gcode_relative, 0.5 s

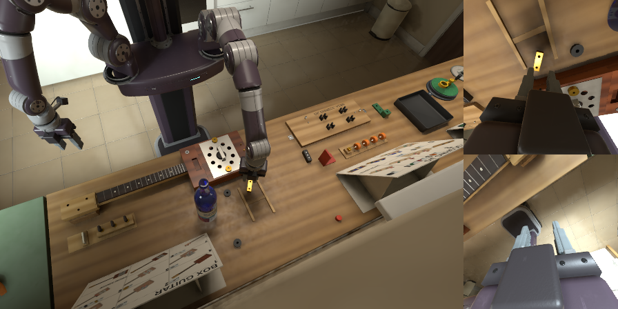R 250 -431 195, 0 0 -100, -35 -94 0, 48. L 566 134 81, -1 0 -100, -52 -86 0, 29. Base. Camera 886 -131 948, -44 24 -86, 40 91 5

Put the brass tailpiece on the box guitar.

T2 G91 G1 X4.4 Y8.2 Z-48.8 A0.0 B0.1 C-2.0 S28.6
